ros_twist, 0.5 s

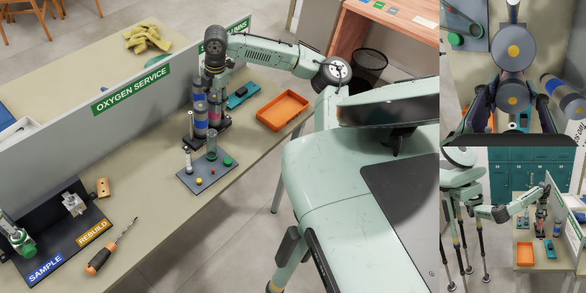R 676 206 132, 0 0 -100, 84 53 0, 49. Base. Camera -168 407 961, 61 -16 -78, -23 -97 3

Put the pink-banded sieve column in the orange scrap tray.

twist: {linear: {x: 0.000, y: 0.000, z: 0.023}, angular: {x: 0.00, y: 0.00, z: 0.00}}
gripper: {position: 0.039}
cmd_vel: {linear: {x: 0.000, y: 0.000}, angular: {z: 0.000}}
